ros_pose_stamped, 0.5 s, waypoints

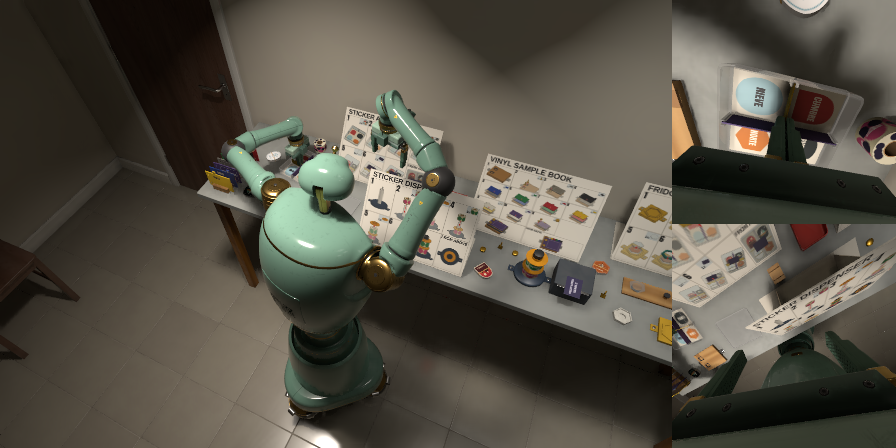R 411 10 386, 0 0 -100, 0 -100 0, 110. L 418 525 36, 0 1 -100, 99 11 0, 1. Base. Camera -478 -701 1455, 41 47 -78, 69 -72 -7
right_pose: {position: {x: 0.4108, y: 0.0102, z: 0.3862}, orientation: {x: 1.000, y: 0.000, z: -0.001, w: 0.000}}
right_gripper: {position: 0.1100}
left_pose: {position: {x: 0.4179, y: 0.5251, z: 0.0356}, orientation: {x: -0.667, y: -0.745, z: -0.001, w: 0.004}}
left_gripper: {position: 0.0009}
base: {forward: 0.0000, left: 0.0000, turn_left: 0.000}

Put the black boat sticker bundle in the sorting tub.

right_pose: {position: {x: 0.4108, y: 0.0103, z: 0.3861}, orientation: {x: 1.000, y: 0.000, z: -0.001, w: 0.000}}
left_pose: {position: {x: 0.4173, y: 0.5256, z: 0.0462}, orientation: {x: -0.667, y: -0.745, z: -0.001, w: 0.004}}
left_gripper: {position: 0.0159}
base: {forward: -0.0001, left: 0.0000, turn_left: 0.000}
